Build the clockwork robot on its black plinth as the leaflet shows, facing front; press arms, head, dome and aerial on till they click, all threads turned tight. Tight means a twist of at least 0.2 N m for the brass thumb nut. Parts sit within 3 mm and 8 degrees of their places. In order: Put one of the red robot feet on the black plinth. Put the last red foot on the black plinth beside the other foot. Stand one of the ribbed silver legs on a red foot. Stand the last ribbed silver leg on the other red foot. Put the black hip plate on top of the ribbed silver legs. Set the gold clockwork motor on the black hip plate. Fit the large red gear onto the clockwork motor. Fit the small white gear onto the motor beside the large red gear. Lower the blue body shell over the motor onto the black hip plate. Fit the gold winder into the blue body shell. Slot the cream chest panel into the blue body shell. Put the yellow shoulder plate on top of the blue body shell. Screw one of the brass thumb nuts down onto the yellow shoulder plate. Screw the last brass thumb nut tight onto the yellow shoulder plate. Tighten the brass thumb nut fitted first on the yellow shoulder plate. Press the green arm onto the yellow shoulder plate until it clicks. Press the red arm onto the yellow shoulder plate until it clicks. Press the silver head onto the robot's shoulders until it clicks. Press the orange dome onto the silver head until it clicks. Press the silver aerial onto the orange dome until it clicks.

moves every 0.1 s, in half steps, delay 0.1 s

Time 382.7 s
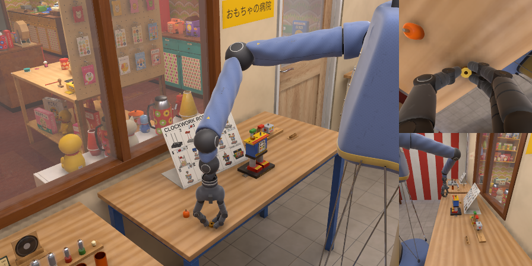C525 R501740567500600500600500500013t500480676i515513678m485518677e538596649

R502498498
R502480498
R502456502500498500500
R512432519500492500500
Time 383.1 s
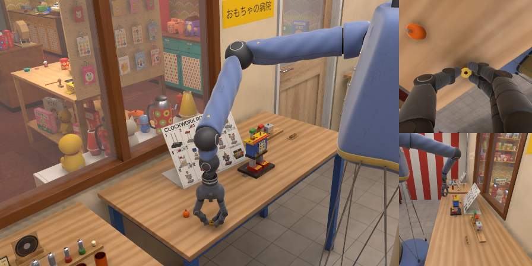C525 R501735568499600500600501501013t500480676i515513678m485518677e538592650

R524418538500486500500
R538420561500480500500
R550432582500476498500t500509497i500493497m500493498e526426586
R555442594500472498500i500492497m500492498e535426592
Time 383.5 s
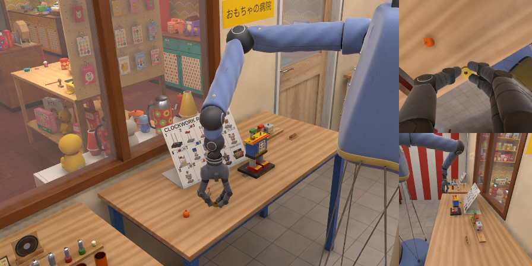C525 R509718580499600500599501515013t500480676i515513678m485518677e542576666

R559450597500468498500t500510496m500492497e543434593
R560458601500466498500e548442590
R562462601501464496500i500492497e555446594
R560460601500462498500e559444586
